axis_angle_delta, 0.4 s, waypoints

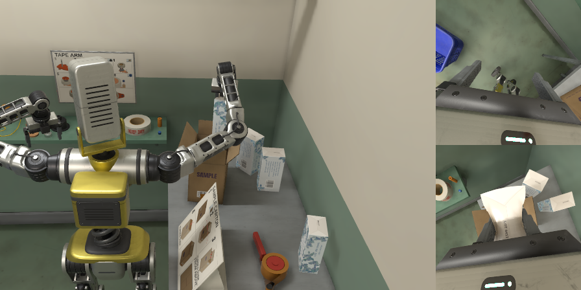R 544 -459 481, 43 -8 -90, -18 -98 1, 50. L 333 291 385, 18 10 -98, 50 -86 0, 110. Base. Camera -1164 -247 1400, 82 -10 -56, -7 -100 7

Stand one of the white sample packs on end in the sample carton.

right position: 0.1 0.0 -0.7; rotation: 0.35 -0.33 0.88 0.1; gripper: 4.8
left position: 0.0 0.0 0.0
base: 0.0 0.0 0.0
